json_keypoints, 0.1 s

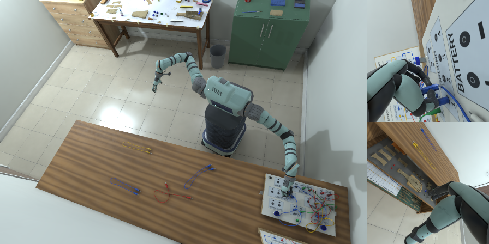R 244 -550 192, -1 -15 -99, 100 -1 -1, 81, tips 13 -10 103, 18 89 104, 3 90 105. L 474 672 58, 30 68 -67, -94 34 -9, 3, tips 14 -26 91, 17 -45 92, 6 -38 52. Base. Camera 871 316 1446, -32 -35 -88, -55 83 -13
{"right": {"points": [245.6, -532.4, 310.6, 193.6, -549.8, 192.6, 294.2, -550.8, 191.4], "thumb": [12.6, -10.4, 103.3], "index": [17.8, 89.0, 104.3], "middle": [3.4, 89.6, 105.3]}, "left": {"points": [437.9, 590.4, 138.0, 463.6, 675.5, 56.6, 485.0, 667.8, 58.5], "thumb": [14.2, -26.0, 90.5], "index": [16.8, -44.7, 91.9], "middle": [5.6, -38.0, 51.6]}, "base": [0.0, 0.0, 0.000]}

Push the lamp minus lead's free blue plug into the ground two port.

{"right": {"points": [245.6, -532.5, 310.5, 193.6, -550.0, 192.5, 294.2, -551.0, 191.3]}, "left": {"points": [440.6, 582.7, 138.1, 467.6, 667.5, 56.9, 486.4, 660.8, 58.6], "thumb": [14.5, -32.9, 86.4], "index": [17.7, -33.9, 84.1], "middle": [5.6, -38.0, 51.5]}, "base": [-0.1, 0.2, 0.000]}
